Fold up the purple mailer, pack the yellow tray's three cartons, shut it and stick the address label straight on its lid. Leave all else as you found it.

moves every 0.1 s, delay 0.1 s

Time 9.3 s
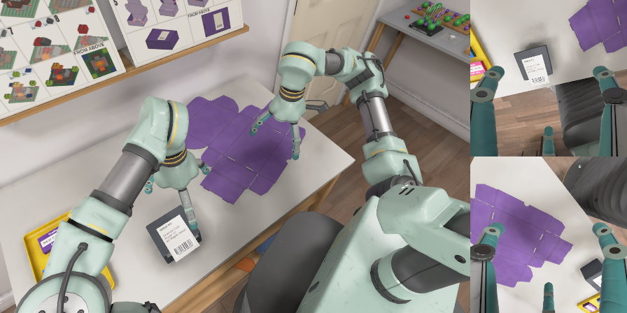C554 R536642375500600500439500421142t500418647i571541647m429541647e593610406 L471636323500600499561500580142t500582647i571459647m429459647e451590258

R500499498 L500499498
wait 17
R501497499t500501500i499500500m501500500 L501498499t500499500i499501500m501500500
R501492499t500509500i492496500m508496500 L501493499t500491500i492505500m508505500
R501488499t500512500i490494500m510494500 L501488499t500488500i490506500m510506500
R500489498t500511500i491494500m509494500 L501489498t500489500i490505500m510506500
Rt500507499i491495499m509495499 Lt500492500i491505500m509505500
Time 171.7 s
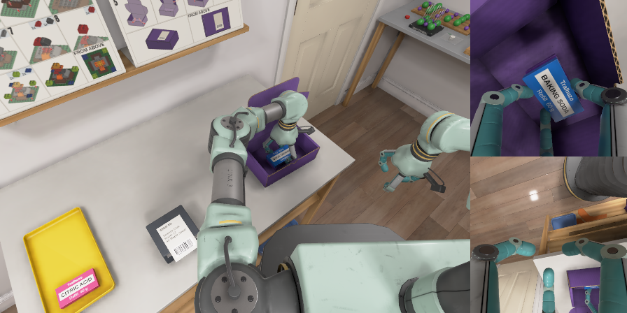C554 R619664352499600509401498515044t500470632i526515633m474515632e682595316 L546694398500600500555499416056t500545646i524479643m476479644e498616349

hold
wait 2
L498498498
L497498498
hold
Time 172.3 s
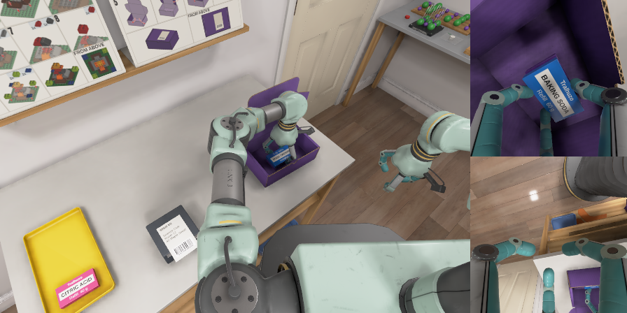C554 R619664352499600509401498515044t500470632i526515633m474515632e682595316 L546694398500600500555500416056t500545646i524479643m476479644e498617349

hold
hold
L499498498t500486497i496506498m503509498
Lt500494499i499504499m501504499
Lt500501501i500500501m500500501
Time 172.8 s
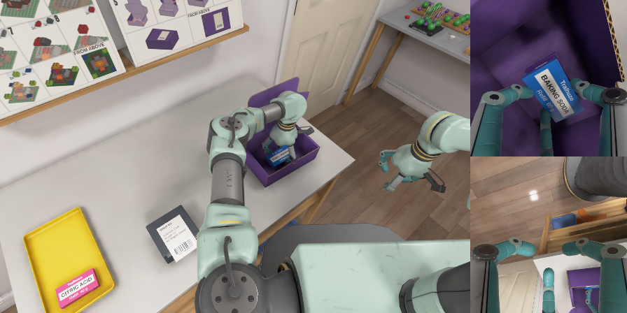C554 R619664352499600509401498515044t500470632i526515633m474515632e682595316 L545694398500600500555500416056t500545645i523479643m476479644e497616349

Lt500502501i502500503m499499502
Lt500502501i503499503m498499502
Lt500503500i504498501m496498501
Lt500509500i514495502m486495502
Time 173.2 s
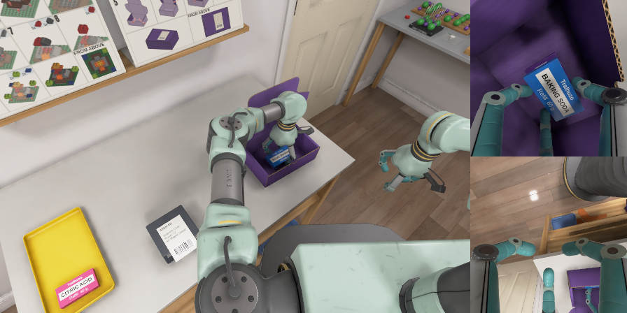C554 R619664352499600509401498515044t500470632i526515633m474515632e682595316 L545694398500600500555500416062t500548647i526478646m474478646e497616349

Lt500509500i519494501m482494501
Lt500506500i517496500m483496500
Li511498499m489498499
Li506499500m493499500
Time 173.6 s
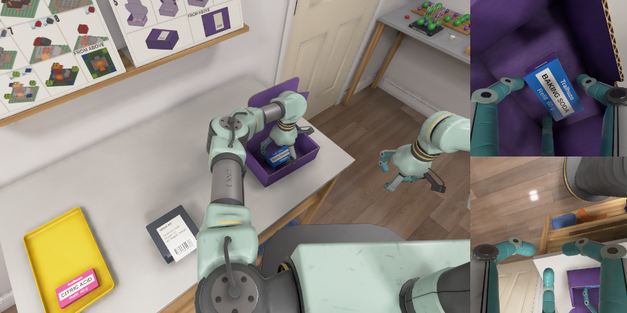C554 R619664352499600509401498515044t500470632i526515633m474515632e682595316 L545694398500600500555500416091t500557647i544473647m456473647e497616349

Li504499500m496499500
hold
hold
L499476499
L498453498
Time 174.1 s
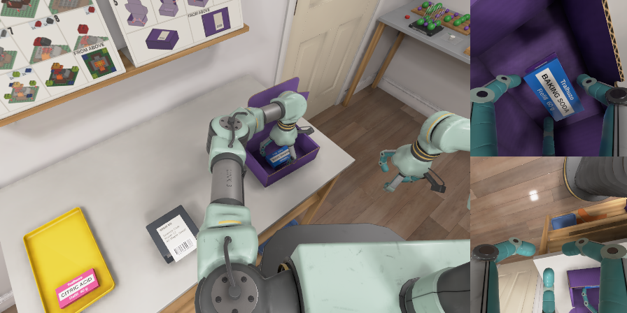C554 R619664352499600509401498515044t500470632i526515633m474515632e682595316 L545694398500600500555500416097t500557647i549472647m451472647e497616349

L492436494
L483440486
L465458474
L450477462
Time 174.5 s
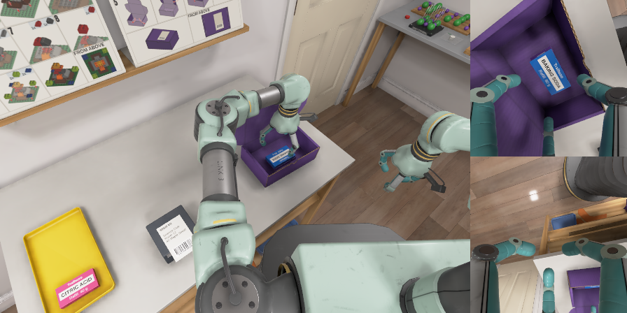C554 R619664352499600509401498515044t500470632i526515633m474515632e682595316 L542674396500600501554500416097t500557647i549472647m451472647e490605350

L439492454
L437496452
L437497451
L438498451
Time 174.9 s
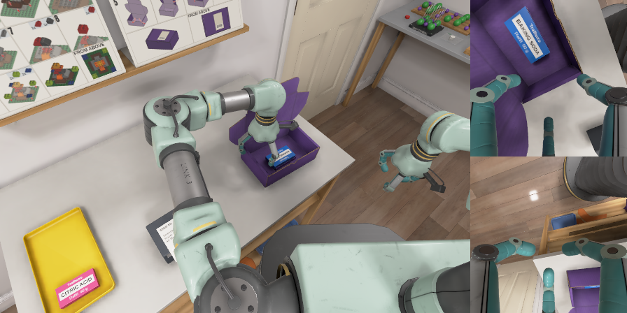C554 R619664352499600509401498515044t500470632i526515633m474515632e682595316 L522670381501600501554500416097t500557647i549472647m451472647e466599344

L437499451
L436499452
L435499452
L435500452
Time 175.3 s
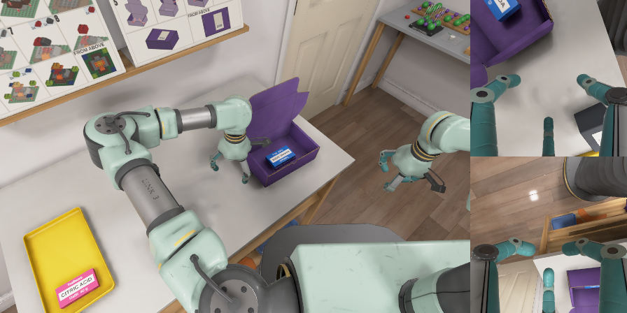C554 R619664352499600509401498515044t500470632i526515633m474515632e682595316 L500670364501600501554500416097t500557647i549472647m451472647e443597330

L435501452
L435501453
L435501453
L435502453
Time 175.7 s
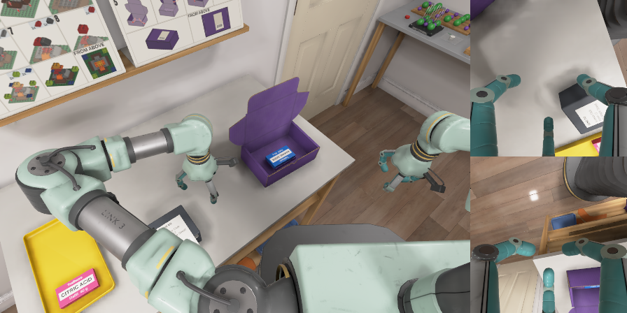C554 R619664352499600509401498515044t500470632i526515633m474515632e682595316 L477670347501600500554500416097t500557647i549472647m451472647e423598308

L435502452
L435502453
L435501453
L435501453
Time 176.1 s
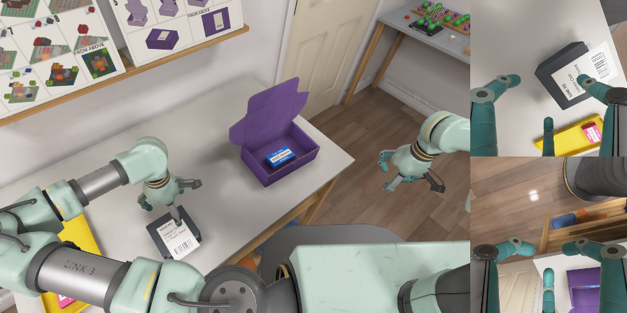C554 R619664352499600509401498515044t500470632i526515633m474515632e682595316 L454671330501600500555500416097t500557647i549472647m451472647e411600279

L435501453
L435501453
L435501453e508506434
L435501454500500501500
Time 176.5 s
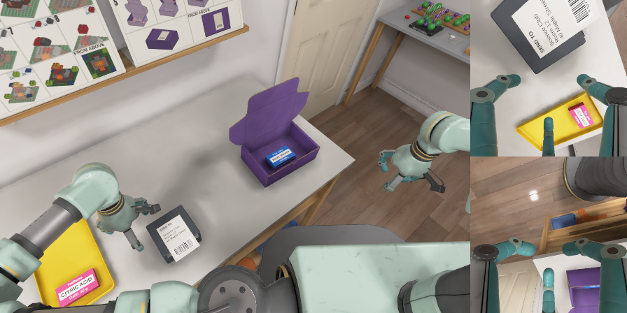C554 R619664352499600509401498515044t500470632i526515633m474515632e682595316 L430672313501600500555499416097t500557647i549472647m451472647e409601250

L436501454
L435501453e513505456
L435501453e513507463
L439501455e512510470
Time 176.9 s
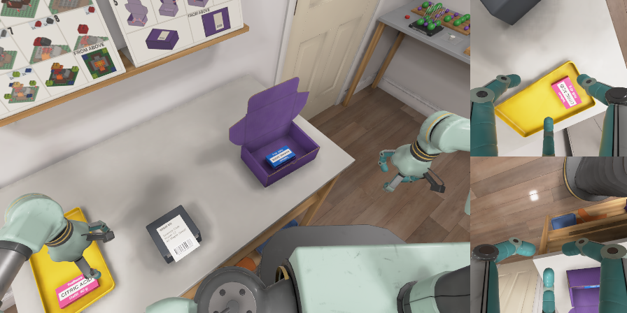C554 R619664352499600509401498515044t500470632i526515633m474515632e682595316 L407673297501600500555500416097t500557647i549472647m451472647e414603229

L459500469
L480500484
hold
L501498500
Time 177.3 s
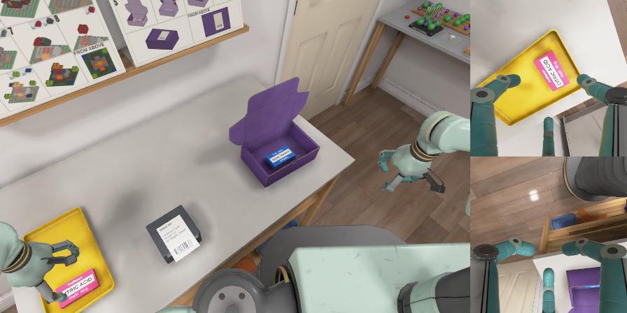C554 R619664352499600509401498515044t500470632i526515633m474515632e682595316 L393673287501600500554500416097t500557647i549472647m451472647e417606221

hold
hold
hold
L502498499
L503498500
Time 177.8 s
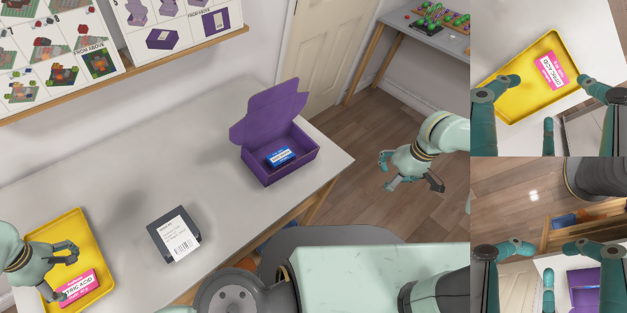C554 R619664352499600509401498515044t500470632i526515633m474515632e682595316 L393673287500600500555500416097t500557647i549472647m451472647e417606221

hold
hold
hold
hold
L500514499t500496500i497502500m503502500
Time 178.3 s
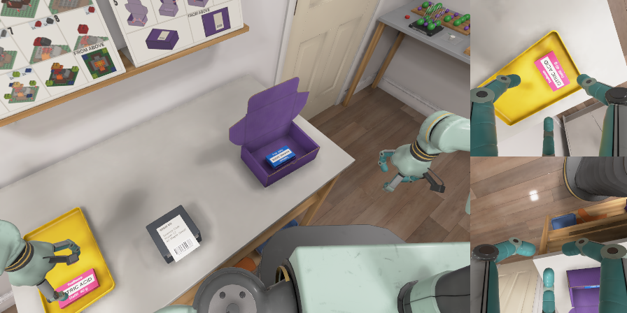C554 R619664352499600509401498515044t500470632i526515633m474515632e682595316 L394673287500600500555500416097t500557647i549472647m451472647e417605221

L500528499500499500500t500492500i492505500m508505500e499510504
L500540499t500497500i498502500m502501500e498512507
L500540499t500502500i502499500m498499500e498514508
L500536499e498511508
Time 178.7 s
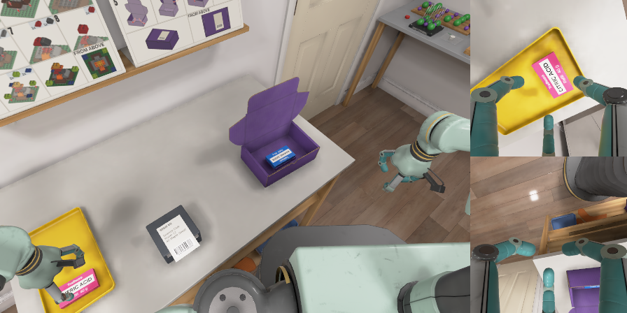C554 R619664352499600509401498515044t500470632i526515633m474515632e682595316 L394683287501600500555500417087t500552647i545474647m455474647e417608222

L500530499e499511506
L501525499
L501521499
L501514499
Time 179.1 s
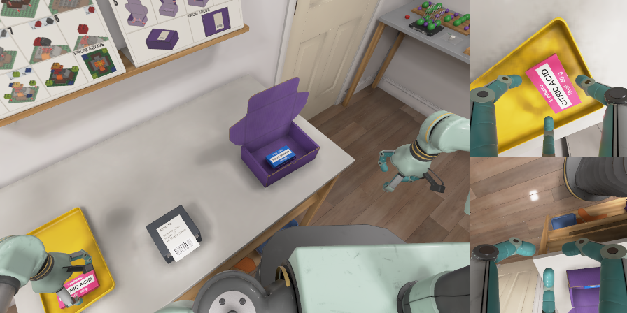C554 R619664352499600509401498515044t500470632i526515633m474515632e682595316 L393695287501600500555500417094t500555647i548473647m453473647e416612225

hold
hold
hold
Lt500496500i497502500m504502500
Lt500488499i490506499m510506499
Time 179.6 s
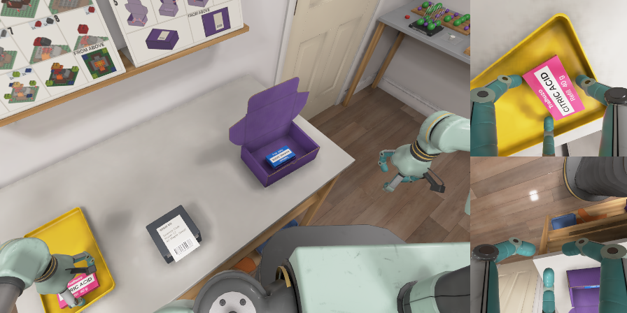C554 R619664352499600509401498515044t500470632i526515633m474515632e682595316 L393698287500600500555500417094t500555647i548473647m452473647e416613226

Lt500488498i490506498
Lt500489494i489506494m510506494
Lt500497499i498501500m502501500
Lt500494501i495504501m506505500
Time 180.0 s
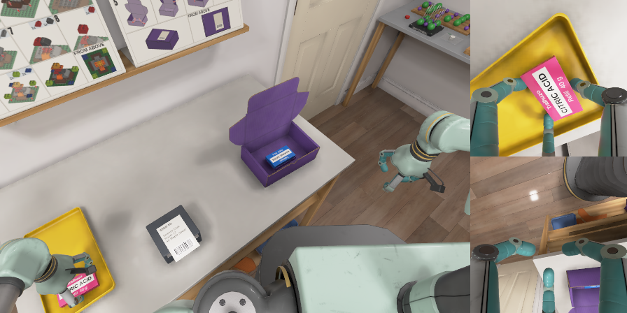C554 R619664352499600509401498515044t500470632i526515633m474515632e682595316 L393698287500600500555500417073t500545644i538477644m462477645e416613226

Lt500489501i490508501m510509500
Lt500487499i488510498m513510498
Lt500482496i487512496m514511496
Li491511496m509511496
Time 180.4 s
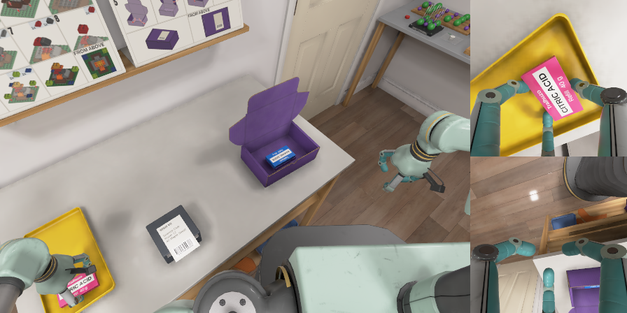C554 R619664352499600509401498515044t500470632i526515633m474515632e682595316 L393698287500600500555500417065t500545646i532479645m468479645e416613226

Lt500483496i495511497m504511497
Li499511498m501512498
Li500512498m500512498
hold
L501495499i500512499m499512499
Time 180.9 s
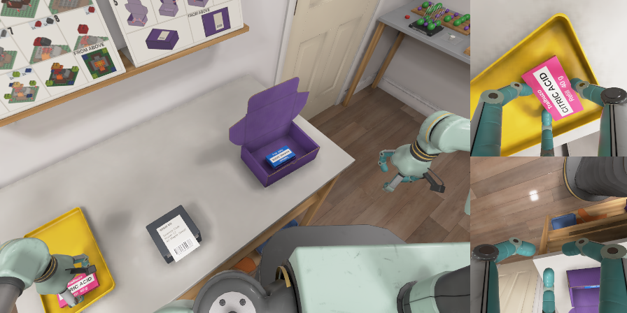C554 R619664352499600509401498515044t500470632i526515633m474515632e682595316 L393698287500600500555500417059t500546646i528481644m473481644e416613226

L501482499
L501464499i501512499m498512499e502491492
L503445501500499500500e502486491
L508436504e501482493
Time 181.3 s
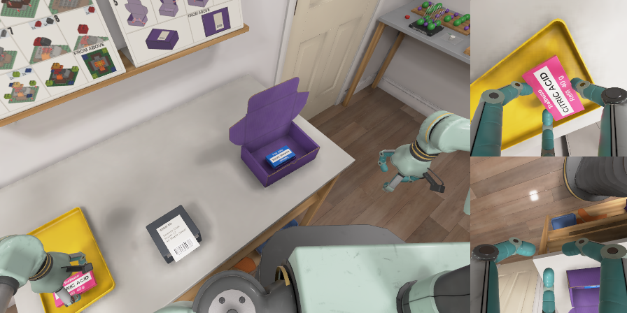C554 R619664352499600509401498515044t500470632i526515633m474515632e682595316 L393690287500600500555500417059t500546646i528481644m472482644e416611224

L523443515e497482503
L540459527
L554477538
L560489541e487491536
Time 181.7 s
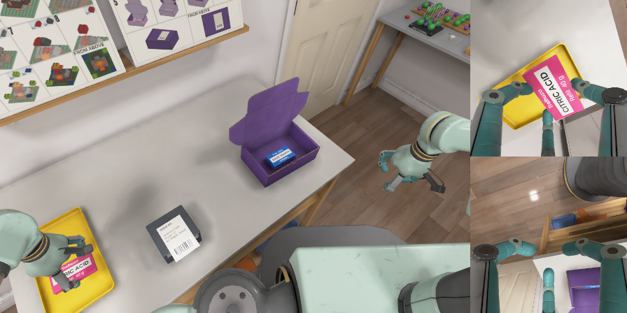C554 R619664351499600509401498515044t500470632i526515633m474515632e682595316 L402672294500600500556500417059t500546646i528482644m472482644e416605224

L562495542
L562497542500501500500
L562497542
L562498541
